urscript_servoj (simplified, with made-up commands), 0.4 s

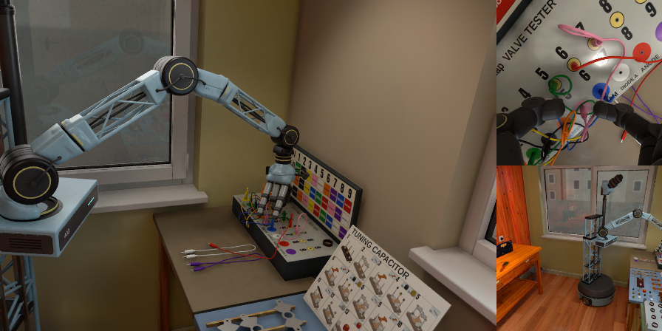R joints -33 54 -8 69 0 58 144, 809 364 912, 4 -11 -99, -46 -89 8, 35, tips 0 -30 158, 30 124 157, 0 28 160, -30 122 159. Torso joints 500. Base. Camera 609 -1118 1631, 4 93 -35, 100 -2 8
servoj([-0.5694, 0.9397, -0.1466, 1.2118, 0.0066, 1.0123, 2.5213])
rq_move(196)
set_thumb([0.000, -0.030, 0.158])
set_index([0.030, 0.124, 0.157])
set_middle([0.000, 0.028, 0.160])
set_ring([-0.030, 0.122, 0.159])
set_torso([0.500])
set_base([0.000, 0.000, 0.0000])

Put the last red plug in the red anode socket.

servoj([-0.5935, 0.8929, -0.1518, 1.2426, 0.0076, 1.0366, 2.5350])
rq_move(199)
set_index([0.030, 0.125, 0.157])
set_ring([-0.030, 0.125, 0.156])
set_base([0.000, 0.000, -0.0001])
